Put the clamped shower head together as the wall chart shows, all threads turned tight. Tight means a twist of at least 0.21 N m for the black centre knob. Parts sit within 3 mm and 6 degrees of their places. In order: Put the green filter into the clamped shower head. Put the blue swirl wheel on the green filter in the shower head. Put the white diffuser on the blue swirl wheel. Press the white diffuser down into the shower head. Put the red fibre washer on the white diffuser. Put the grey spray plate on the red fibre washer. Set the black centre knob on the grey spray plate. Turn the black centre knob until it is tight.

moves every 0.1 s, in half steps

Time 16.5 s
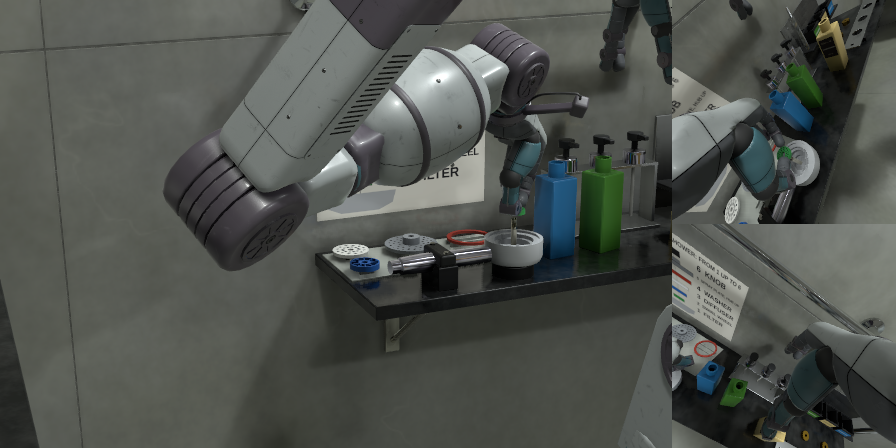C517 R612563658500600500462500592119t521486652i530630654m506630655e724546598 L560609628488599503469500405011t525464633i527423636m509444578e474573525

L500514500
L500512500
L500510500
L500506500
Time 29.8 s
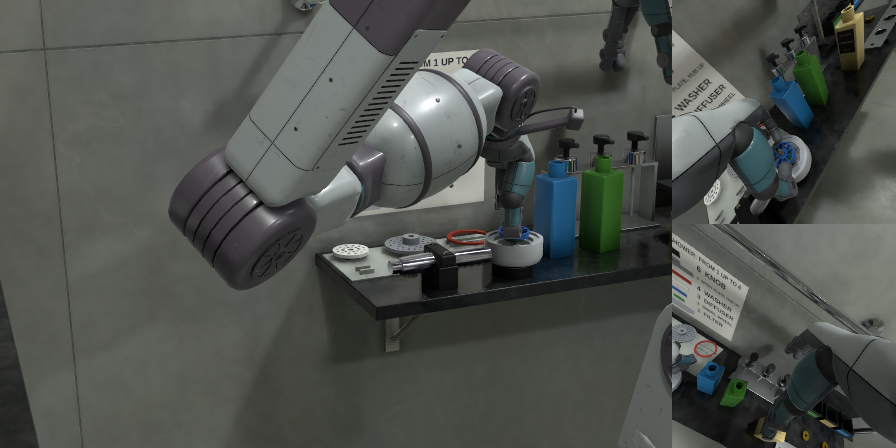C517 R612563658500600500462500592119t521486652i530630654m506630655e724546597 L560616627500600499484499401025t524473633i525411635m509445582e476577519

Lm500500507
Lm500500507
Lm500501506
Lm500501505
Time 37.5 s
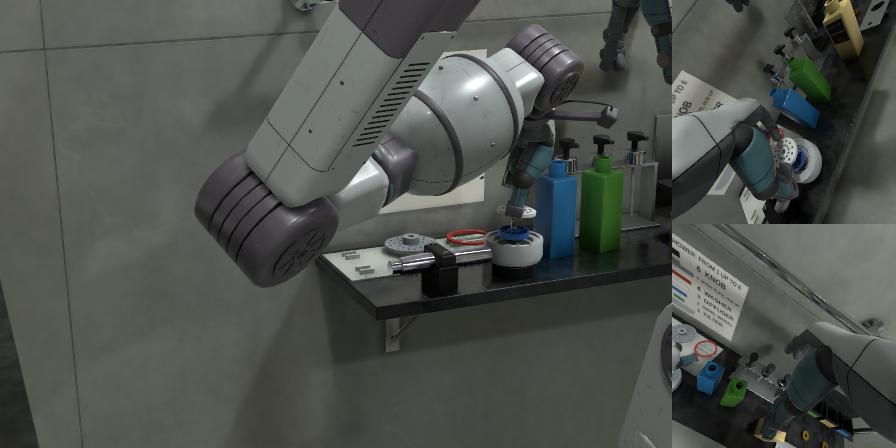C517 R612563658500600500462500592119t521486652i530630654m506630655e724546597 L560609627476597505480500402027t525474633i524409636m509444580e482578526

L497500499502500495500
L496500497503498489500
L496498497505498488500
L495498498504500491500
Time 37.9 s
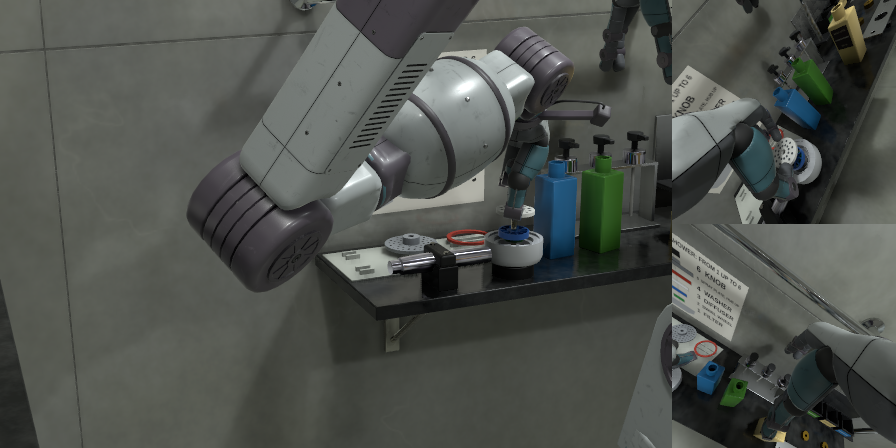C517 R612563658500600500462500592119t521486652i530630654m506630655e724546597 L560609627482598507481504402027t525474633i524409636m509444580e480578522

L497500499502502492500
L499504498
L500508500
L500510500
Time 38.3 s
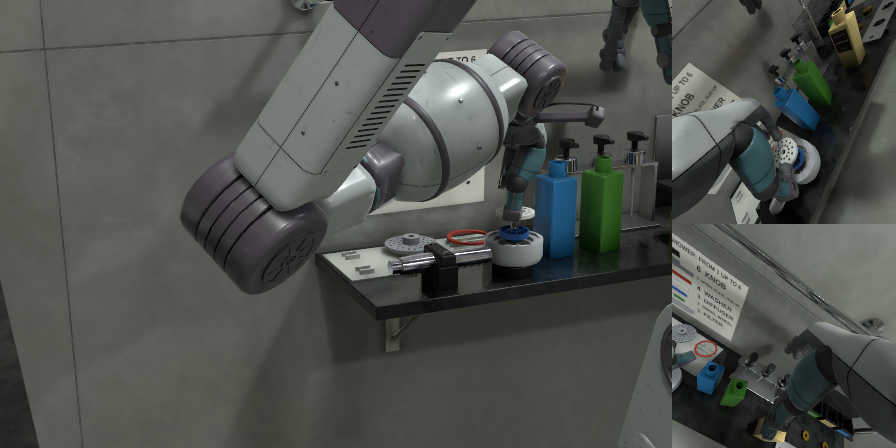C517 R612563658500600500462500592119t521486652i530630654m506630655e724546597 L560610627485599508480505402027t525474633i524409636m509444580e479578520

L500512500
L500512500
L500510500
L500508500
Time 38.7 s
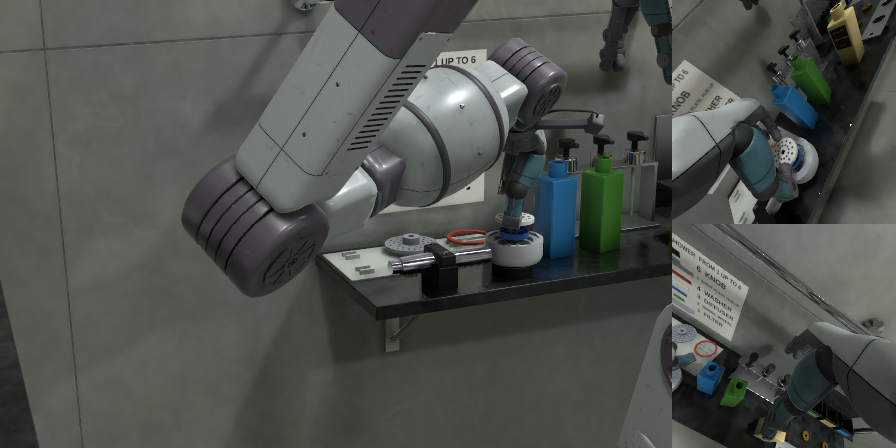C517 R611563658500600500462500592119t521486652i530630654m506630655e724546597 L560612627485599508480505402027t524474633i524409636m509444580e479579519

hold
hold
hold
L500506500
L500514500
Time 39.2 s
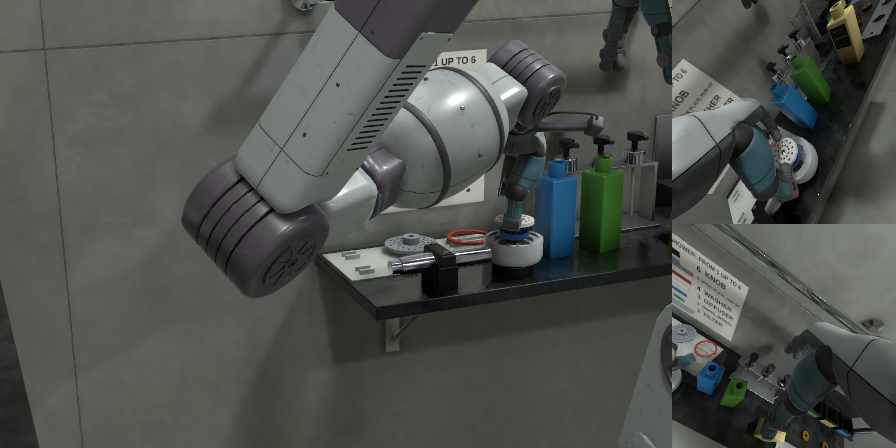C517 R612563658500600500462500592119t521486652i530630654m506630655e724546597 L560613627485599508480505402027t524474633i524409636m509444580e479579519

L500518500e499500498
L500516500t500495499i501506499m500500499e499500498
Lt500498500i500502500e499500498
Lt500501500i500500501m500500501
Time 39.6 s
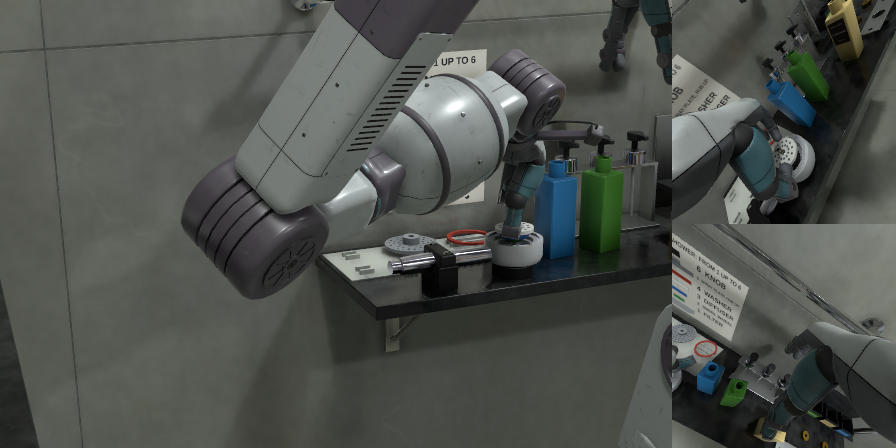C517 R612563658500600500462500592119t521486652i530630654m506630655e724546598 L560615627485599508481505402027t524474633i524409636m509444579e479579519

Li500499502m500500501
Lt500502500
Lt500502500i499498503
Lt500502501i499498504
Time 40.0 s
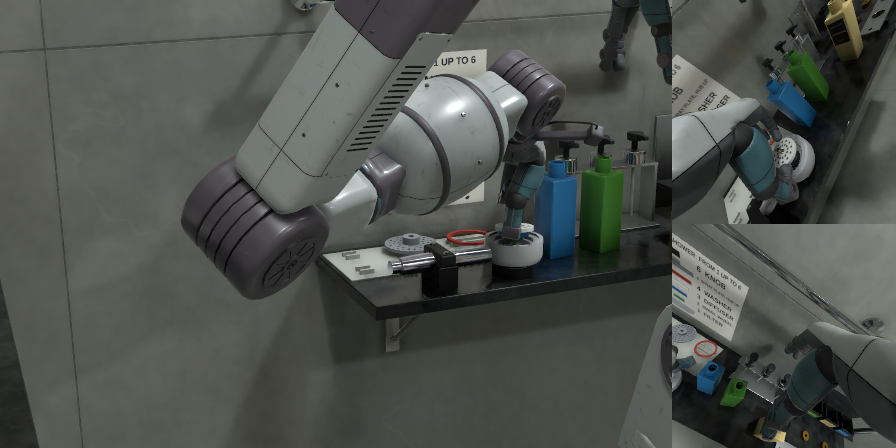C517 R612563658500600500462500592119t521486652i530630654m506630655e724546597 L560615627485599508480505402030t524476633i524407639m509444580e479579518

Li499498504
hold
hold
hold
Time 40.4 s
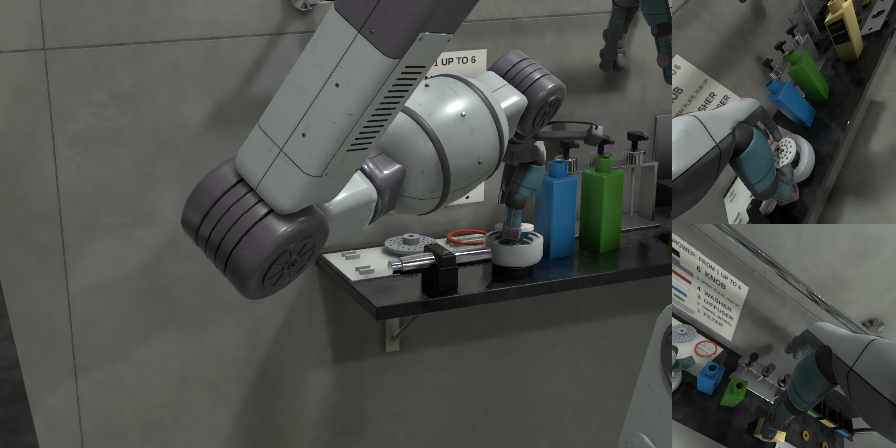C517 R612563658500600500462500592119t521486652i530630654m506630655e724546598 L560615627485599508480505402032t524477634i523405642m509444580e479579518

L500498500498500497500
L500494500496500493500i500500499
L500490500494500490500
L501490502493500488500t499502503i500500498m500501504
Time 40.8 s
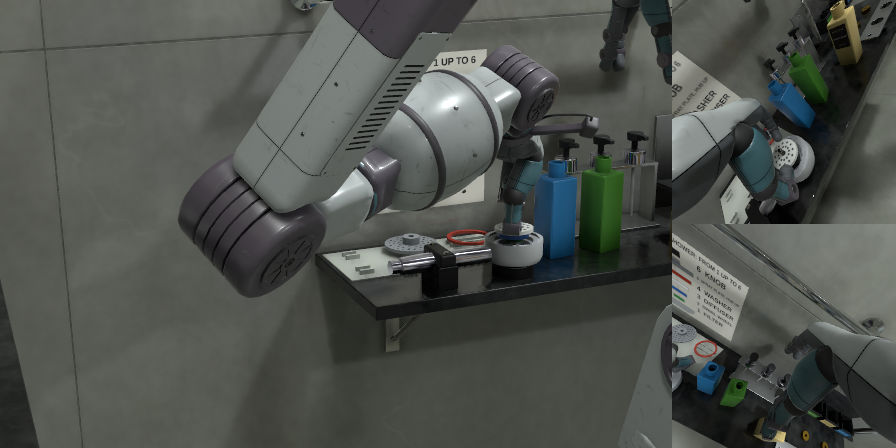C517 R612563658500600500462500592119t521486652i530630654m506630655e724546598 L560614626490599505481503402032t524477634i523405641m509444580e478578519

L501490502495500487500i500501498m500500507
L501490502495500487500i500500497m500500507
L500492500494500490500i500500498m500500507
L500494500495500491500m500501506
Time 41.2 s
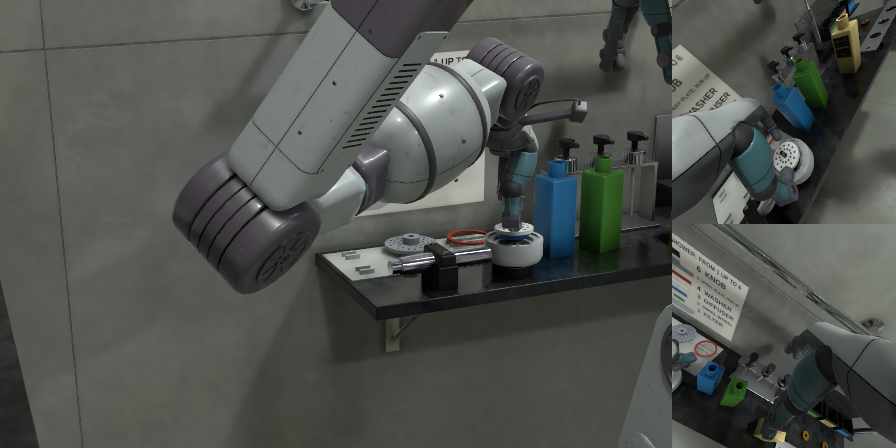C517 R612563658500600500462500592119t521486652i530630654m506630655e724546598 L560612627497600502481501402033t523479637i524406639m509445588e477577519

L500498500497500495500m500501505
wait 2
Lt501498497i501501497
Lt501495496i501505497
Lt501491496i502508497
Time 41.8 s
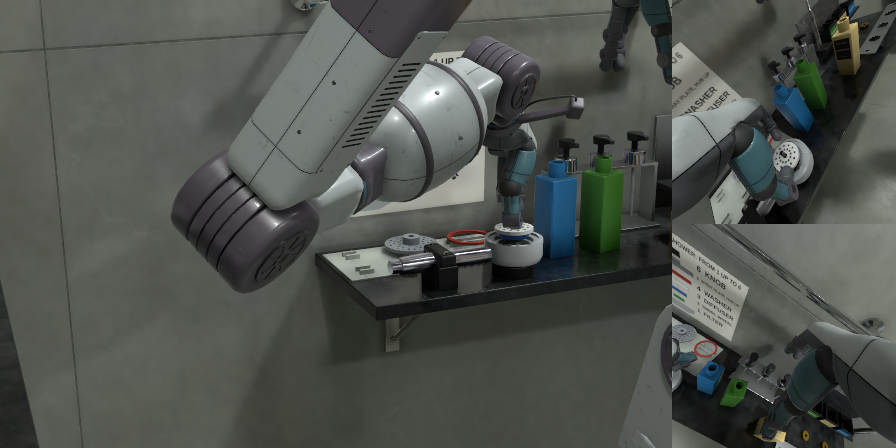C517 R612563658500600500462500592119t521486652i530630654m506630655e724546598 L560612627500600500481500402030t524477635i524407636m509446592e477577519

Lt500489498i501510499
Li501511500
Li501511500
Lt500495500i500505500
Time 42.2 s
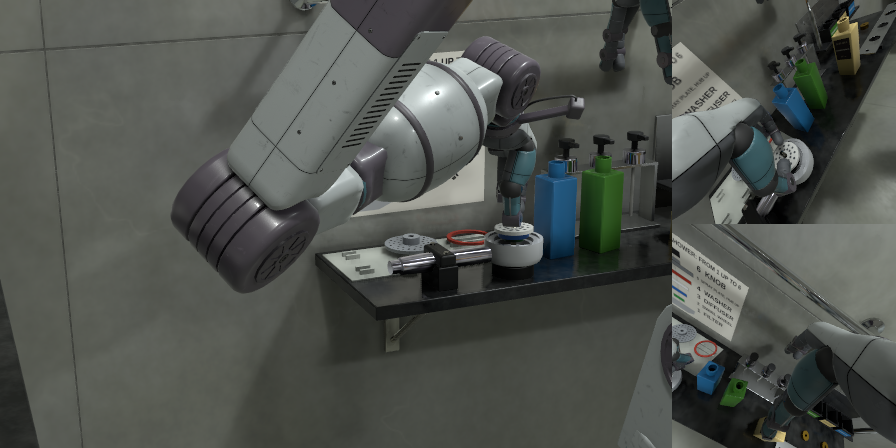C517 R612563658500600500462500592119t521486652i530630654m506630655e724546598 L560612627500600500481500402015t524467633i526418635m509446592e477577519

Lt500494500i500505500
Lt500498500i500501500
Lt501503499i501504499m500500499
Lt500503500i500501500m500500501
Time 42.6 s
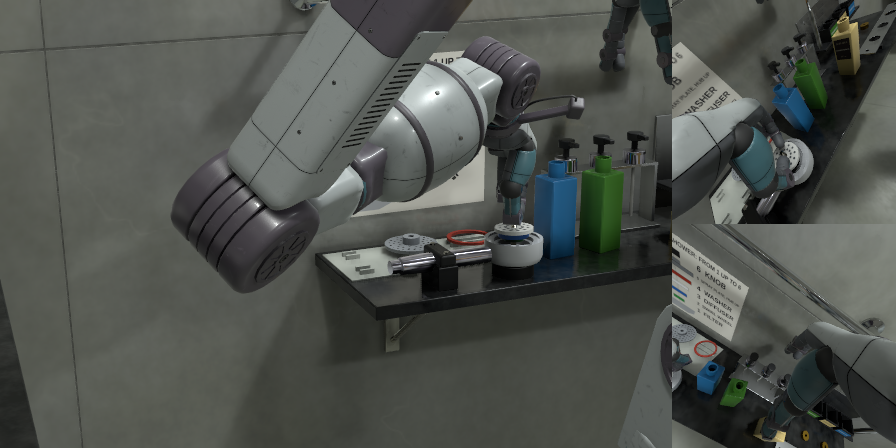C517 R612563658500600500462500592119t521486652i530630654m506630655e724546598 L560612627500600500481500402008t524463633i526424635m509446592e477577519

Lt500498500
hold
Lt500496500
Li500502499m500500499
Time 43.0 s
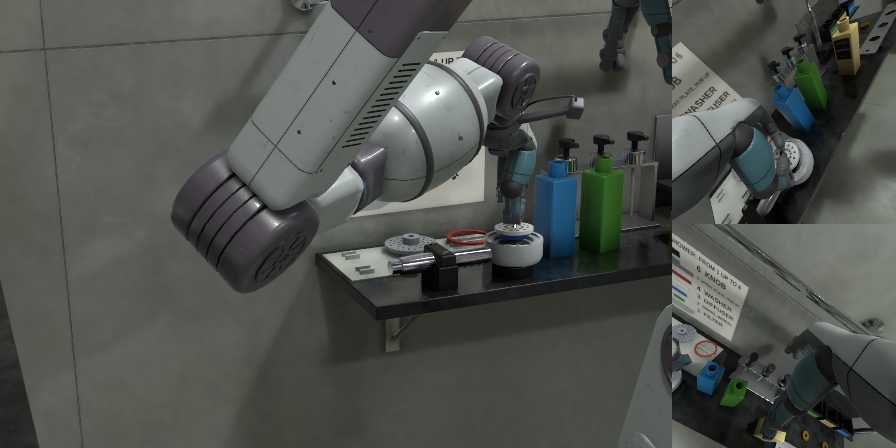C517 R612563658500600500462500592119t521486652i530630654m506630655e724546598 L560612627500600500481500402006t524462633i527425635m509446593e477577519

Lt501495498i501506498m500500497
Lt500498500i500499500m500499500
L500506500i500498501m500500501
L500512500
